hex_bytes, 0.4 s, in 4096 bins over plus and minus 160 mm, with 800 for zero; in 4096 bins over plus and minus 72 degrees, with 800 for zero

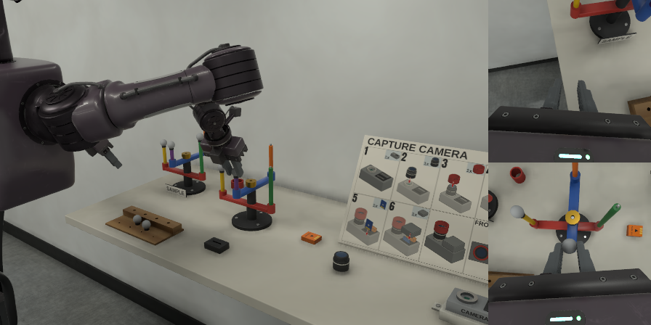R -39 451 1233, 26 86 44, 86 1 -51, 23. L -445 519 1526, 43 85 31, 59 0 -81, 25. Base. Camera 1483, -1 33 94, 100 3 0

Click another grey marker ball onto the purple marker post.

7FE8007FC8047FF803A76800800800800800800C50800800800
